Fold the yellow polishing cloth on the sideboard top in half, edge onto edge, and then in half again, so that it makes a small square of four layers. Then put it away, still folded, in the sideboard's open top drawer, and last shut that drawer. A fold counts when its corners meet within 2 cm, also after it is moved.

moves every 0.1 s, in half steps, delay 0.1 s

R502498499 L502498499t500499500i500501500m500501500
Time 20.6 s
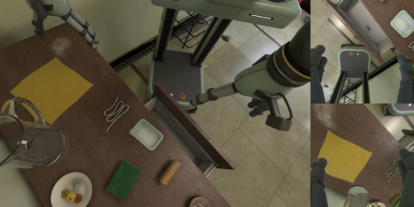C568 R447590335500600500600500493126t500425646i512574647m488574647e466533351 L552575282500600500400500507126t500575645i512426647m488426647e564519303

R499496498500502500500 L503502501500510500500t500488500i500512500m500512500
R492496495500508500500 L504508502500524500500i500512500m500512500
R487494491500512500500 L505518504497544499500t500489500i500511500m500511500
R485494491500514500500 L506524506497560499500t500493500i500511500m500511500
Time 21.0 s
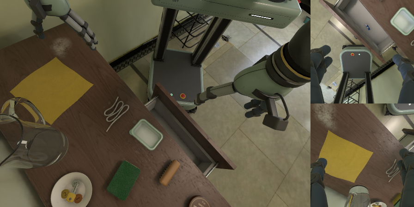C568 R446590334500600500600500490126t500425646i512574647m488574647e465533351 L552576283500600500401500515110t500564646i512437647m488437647e564520304

R484492489500514500500 L507528507497572499500t500494500i500511500m500511500
R484492489500514500500 L507530507497578499500t500495500i500511500m500511500
R480492487500516500500 L509532506497580499500t500494500i500511500m500511500
R477492486500520500500 L509534506494580499500t500493500i500511500m500511500
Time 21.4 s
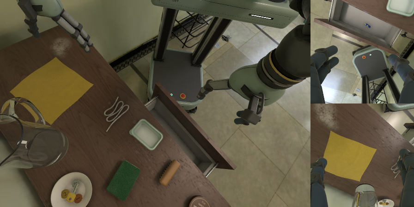C568 R444589333500600500599500483126t500425646i512574647m488574647e462532349 L553580283500600498413501549092t500558646i512448647m488448647e565524306

R473492484500522500500 L509532506494580499500t500492500i500511500m500511500
R473490484500522500500 L507532507494580499500t500491500i500512500m500512500
R475490483500522500500 L507532507497582499500t500491500i500512500m500512500
R476490484500522500500 L509532506497582499500t500491500i500505500m500505500
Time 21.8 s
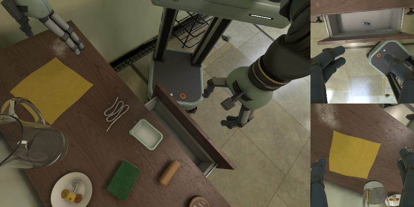C568 R439588330500600500595500470126t500425646i512574647m488574647e458531346 L554587285499600495450504587067t500547646i512463647m488463647e567529309

R476492484500522500500 L509532506497582499500t500492500i500505500m500505500
R476492484500520500500 L510532508496580498500t500489500
R477492486498520501500 L510532508496580498500t500498499i500504499m500504499
R477492486498520501500 L509532506497582499500t500490498i500509498m500509498
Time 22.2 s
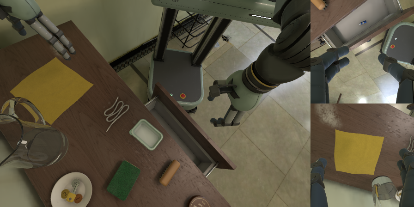C568 R434587327501600500591499458126t500425646i512574647m488574647e453530343 L555593286498600494496506600050t500536646i512469647m488469647e569534311

R480492487500518500500 L509532506497582499500t500496499i500503499m500503499
R483492487500516500500 L509532506497582499500t500488498i500507499m500507499
R485494491500512500500 L507530507497578499500t500500501i500495501m500495501
R487494491500512500500 L507528507496574500500i500495501m500495501
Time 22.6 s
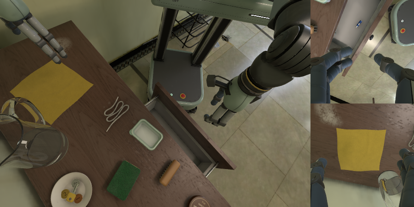C568 R431586325501600500586499449126t500425646i512574647m488574647e450529341 L556599287495600494543507590036t500528644i512475646m488475646e571539312

R489494493500510500500 L506526506497564499500t500504501
R489494493500510500500 L505520504497552499500
R491496494500508500500 L504512502497534499500
R495496496
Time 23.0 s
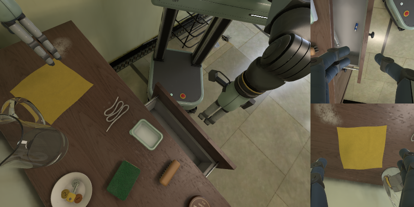C568 R428585323501600500582499443126t500425646i512574647m488574647e447528340 L557603288494600494572509569045t500532645i512470647m488470647e573543313

L503502501500506500500
hold
hold
hold
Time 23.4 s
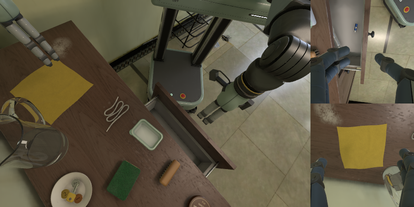C568 R428585323501600500582499442126t500425646i512574647m488574647e446528339 L557604288493600494575509565045t500532645i512470647m488470647e573543313

hold
hold
L503496501
R503496501
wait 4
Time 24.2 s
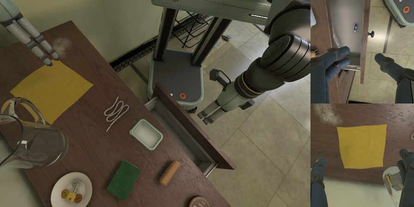C568 R428585323501600500582499442126t500425646i512574647m488574647e447528339 L557603288493600494575509565045t500532645i512470647m488470647e574543313

R502506499e502508499 L500506500e500508500
R502518499e502520499 L500518500e500520500
R502534499e503536501 L502534499e500534500
R503546501e503548501 L503546501e500548500
R503558501e501560502 L503560501e500560500
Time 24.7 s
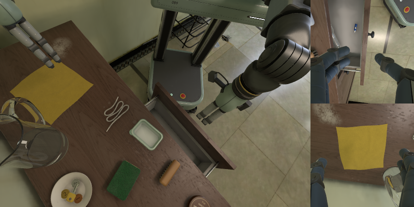C568 R428588323501600500582499442126t500425646i512574647m488574647e447531339 L557606288493600494575509565045t500532645i512470647m488470647e573546313

R501566502e501566502 L503568501e500568500
R500566500e500566500 L500566500e500566500
R500562500e500564500 L500562500e500562500
R502556499e502558499 L500556500e500558500
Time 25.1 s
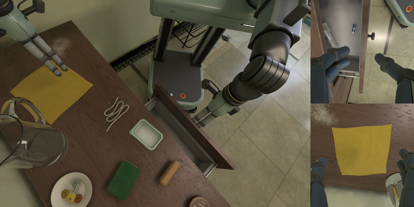C568 R428598323501600500582499442126t500425646i512574647m488574647e447542339 L557616288493600494575509565045t500532645i512470647m488470647e574557314

R502556499e503558501 L502556499e500558500
R502556499e503558501 L502558499e500558500
R503556501e501558502 L502558499e500558500
R501550502e501552502 L502552499e500554500
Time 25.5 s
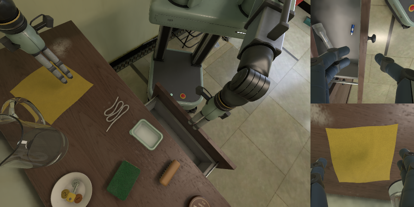C568 R428608323501600500582499442126t500425646i512574647m488574647e447552339 L557626288493600494575509565045t500532645i512470647m488470647e573567313

R501548502e501552502 L500550500e500552500
R500550500e500554500 L500550500e500554500
R502548499e502552499 L501548502e500552500
R502540499e502544499 L503540501e500544500
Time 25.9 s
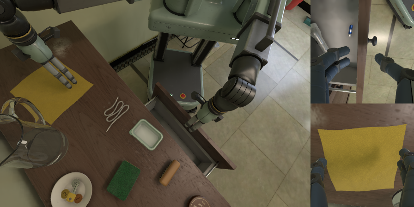C568 R428619323501600500582499442126t500425646i512574647m488574647e447561339 L557637288493600494575509565045t500532645i512470647m488470647e573577313

R502524499 L503526501
hold
hold
hold
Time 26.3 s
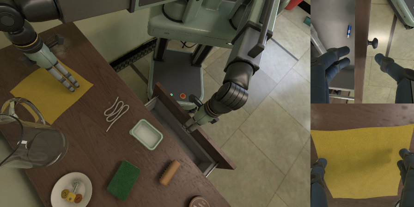C568 R428624323501600500582499442126t500425646i512574647m488574647e447567339 L557642288493600494575509565045t500532645i512470647m488470647e574582314

L509500506
L516500514
L526500522
L529500524
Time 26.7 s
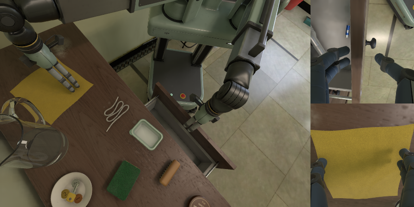C568 R428624323501600500582499442126t500425646i512574647m488574647e447567339 L559642289493600494575509565045t500532645i512470647m488470647e574582314

L535500530
L543500534
L550500542i500509499m500509499
L554500544i500514498m500514498
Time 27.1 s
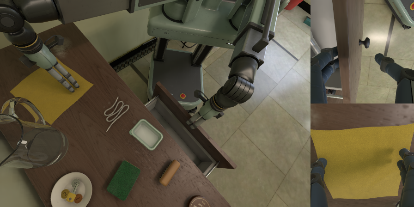C568 R428624323501600500582499442126t500425646i512574647m488574647e447567339 L564642294493600494575510565057t500532645i512458648m488458648e579582319

L554500544i500517498m500517498
L553500542i500519498m500519498
R501498502 L545500538i500520497m500520497
L538500530i500519497m500519497
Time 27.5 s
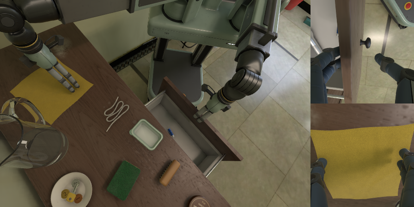C568 R428624323501600500582499442126t500425646i512574647m488574647e447567339 L571642300493600494575510565052t500532645i512463647m488463647e586583326

L527500521i500518496m500518496
hold
Li500514497m500514497
R503496501 L508498505
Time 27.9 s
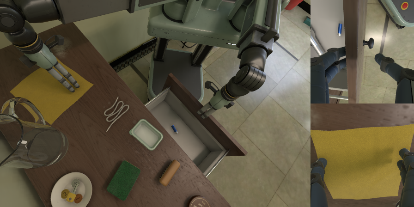C568 R428624323501600500582499442126t500425646i512574647m488574647e447567339 L575643303493600494575509565044t500532645i512471646m488471646e590583330

hold
Li500511498m500511498
Li500510498m500510498
hold
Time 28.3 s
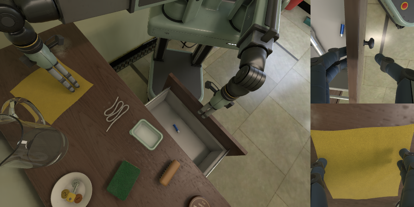C568 R428624323501600500582499442126t500425646i512574647m488574647e447567339 L575643303493600494575509565043t500532645i512472646m488472646e590583330

Li500509498m500509498
hold
R503502501
R503506501 Li500508498m500508498
R503508501
R501510502
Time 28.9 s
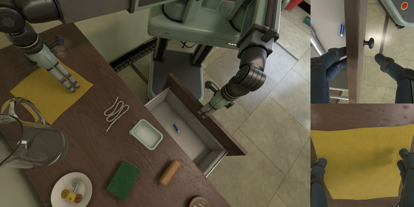C568 R428625323501600500582499442126t500425646i512574647m488574647e447567339 L575643303493600494575509565043t500532645i512471646m488472646e590583330

R501510502 Li500507498m500507498
R501510502 Lm500507499
R503510501 Li500507499
R502510499 Li500507499m500507499
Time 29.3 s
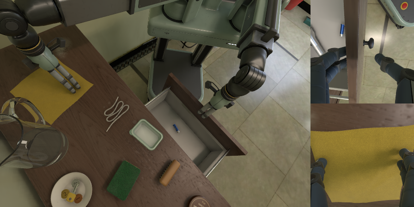C568 R428627323501600500582499442126t500425646i512574647m488574647e447569339 L575643303493600494575509565044t500532645i512471646m488471646e590583330

R502510499 Li500507499
R502510499 Lm500507499
R503510501 Li500507499
R503496501 L502498499500500500500m500507498
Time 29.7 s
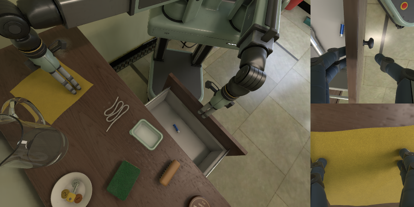C568 R428629323501600500582499442126t500425645i512574647m488574647e447571339 L575643303493600494575509565044t500532645i512470647m488470647e590583330

Lm500507498
R500496500 Li500507498
L504498502i500505499m500505499
L504498502
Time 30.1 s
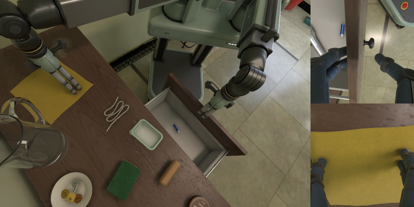C568 R428629323501600500582499442126t500424645i512574647m488574647e447571339 L575643303493600494575509565043t500532645i512472647m488471646e589583329

Li500504499m500504499
hold
R503500501 Li500504499m500504499
R504500502 Li500503499
R509500506500502500500 Lm500503499
R515500512500504500500
R528500522500506500500t500501501 Li500503499m500503500
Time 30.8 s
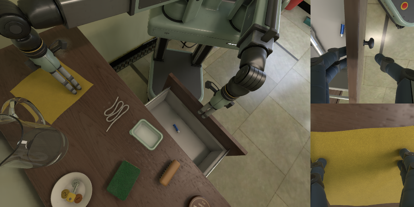C568 R428629323501600500582499442126t500424645i512574647m488574647e447571339 L575643303493600494575509565044t500532645i512471646m488471646e590583330

R541500531500508500500
R549500540500512500500 Li500503499m500503500
R554502544500514500500
R557502545499514498500t500502500
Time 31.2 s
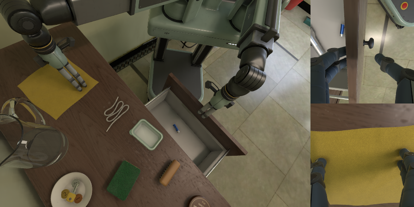C568 R434629328500600500579500439126t500424646i512574647m488574647e453571344 L575643303493600494575509565045t500532645i512470646m488470647e590583330

R557502545499512498500
R557500545499512498500 Lm500503499
R555500546500512500500 Li500503499
R556500548500514500500t500502501 Li500503500
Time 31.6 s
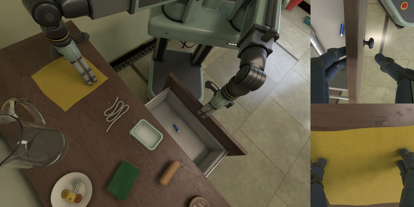C568 R443629335500600499574499433126t500425645i512574647m488574647e462571352 L575643303493600494575509565045t500532645i512470646m488470647e590583330

R557502545500514500500 Li500502500m500502500
R555502543502514499500
R551502539501512497500
R540502534
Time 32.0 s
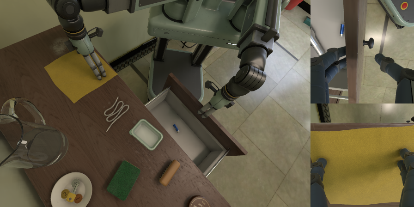C568 R452629343499600499568500427126t500425645i512575646m488574646e471572359 L575643303493600494575509565045t500532645i512470646m488470647e590583330

R529502524499506498500
hold
hold
Lm500503499
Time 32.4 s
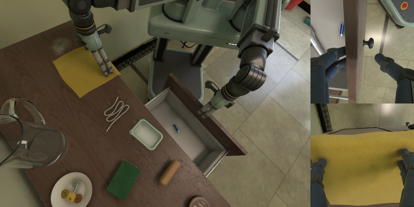C568 R457629348500600499565500424126t500425645i512575646m488574646e477572364 L575642303493600494575509565045t500532645i512469647m488469647e590583330

Rt500502501
Ri500499500
hold
R503494501 L499494498
R501482502t500503501i500497501m500498500 L495490496
R499462503498502497500t500513500i500487500m500488500 L493478493
R499438506494504494500t500511500m500488500 L492466491
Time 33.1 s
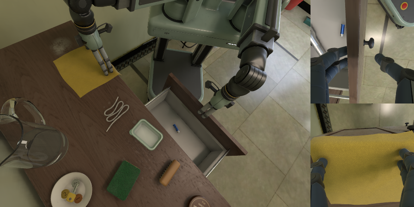C568 R458628348500600499565499424126t500427646i512572647m488573647e477572364 L574642303493600494575509565044t500532645i512471646m488471646e589582329

R496440517484514486500t500509499i500489500m500489500 L493452493i500499500m500499500
R491458531470524474500t500506499i500489499m500489499 L495444496t500499500i500501500m500500501
R488480545458534463500t500506500i500488500m500489500 L493434500499500503500t500495500i500504500m500503501
R485490552449538456500t500506500i500488500m500488500 L486426504499502506500
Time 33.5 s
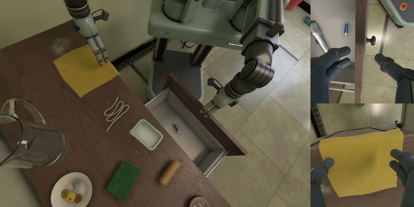C568 R457619351510599487557484419099t500440646i512556647m488557647e473565369 L573634302493600494575509565043t500531645i512472646m488471646e588577328

R486496553448540455500t500507500i500488500m500488500 L460434518497504514500t500499500i500501500m500501500
R486496553448540455500t500507500i500488500m500488500 L422452537493508526500t500493498i500505499m500506498
R488498552448540455500t500508500i500488500m500488500 L389472553491512539500t500499500i500500501m500501500
R488498552448540455500t500509500i500488500m500488500 L373482561488514545500t500494499i500504499m500505499
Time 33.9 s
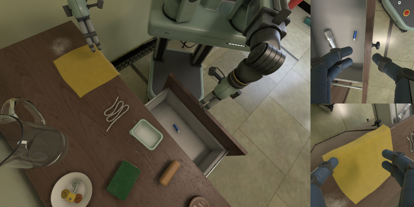C568 R455619359528585454529448420077t500448646i512541647m488543647e463570391 L564624306483598492576518562032t500525645i512476646m488476646e587569331

R488500552448540455500t500509500i500488500m500488500 L368486564488514548500t500501501i500499501m500499501
R490500551448540455500t500509500i500489500m500488500 L365488566489514550500
R490500551448540455500t500509500i500495500m500495500 L365490566492514548500
R491502550448540455500t500511500i500496500m500495500 L363490565495518545500i500499500
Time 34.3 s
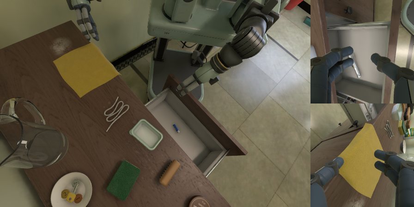C568 R453618367532557425493422438053t500458646i512528647m488529647e458582412 L541621317457589488573543554032t500525645i512476647m488476647e582571343

R501514547445532469500t500512500m500497500 L362490563496518543500t500501500m500499500
R516536537441520490500t500502500m500499500 L362490563494520544500
R528560525443510515500t500509497i500491498m500491498 L361490564492518548500
R532578513449506535500t500505500i500499500m500499500 L362490563490516551500
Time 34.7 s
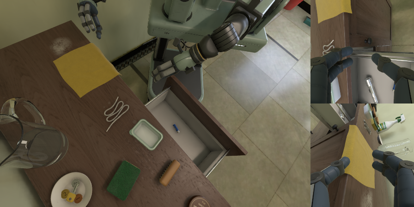C568 R453621375525523406471409470041t500468646i512526647m488526647e462599428 L517619328435575491565561545034t500526645i512475647m488475647e574575351

R523580500461506539500t500510498i500495499m500494499 L362496563486514553500
R504570488474504533500t500501501i500503501m500503501 L368506564481510559500
R485546476485502521500 L390528555477508557500
R472522470t500498501 L427554541474506552500
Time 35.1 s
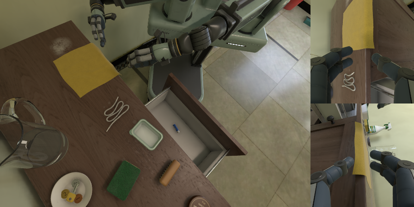C568 R456634375519505402490401493030t500475645i512522646m488522646e468619431 L493618339414550492545583534034t500526645i512475647m488475647e565585358

R473504472i500502500 L463570523473502543500
R482498483 L486574511474494533500
L492568498478490526500
L485556488483492518500
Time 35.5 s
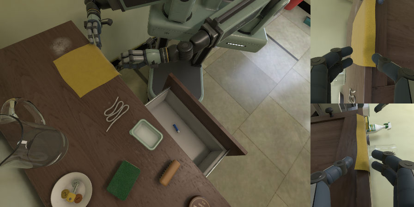C568 R452635371519504402493400495034t500474645i512525647m488525647e463622428 L485629343404526486523595520034t500526645i512475647m488475647e563604365

R502498499 L476538477489496512500
L468518468
L473504472498500504500
L484498482
